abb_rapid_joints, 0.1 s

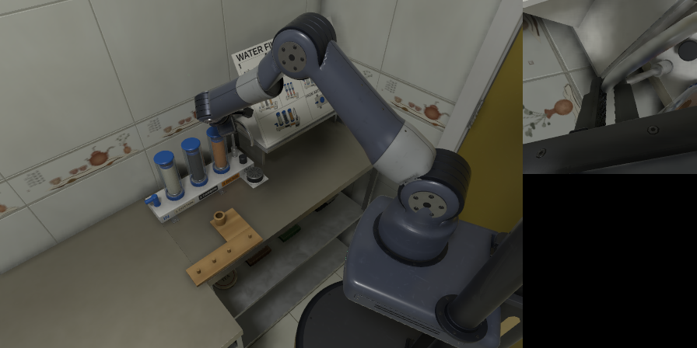R joints 4 58 66 -55 54 -11, 651 -189 967, 17 -68 -72, -58 52 -63, 12. Torso joints 571. Base. Camera 141 544 1614, 35 -62 -71, -89 -46 -3
MoveAbsJ [4.0,58.3,66.1,-54.7,54.4,-10.6], vmax, fine, tool0;
g_MoveTo 11.6;
Set_torso [570.7];
Set_base [0.0,0.0,0.0];

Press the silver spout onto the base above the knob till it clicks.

MoveAbsJ [4.0,58.4,66.0,-54.6,54.4,-10.7], vmax, fine, tool0;
g_MoveTo 0.0;
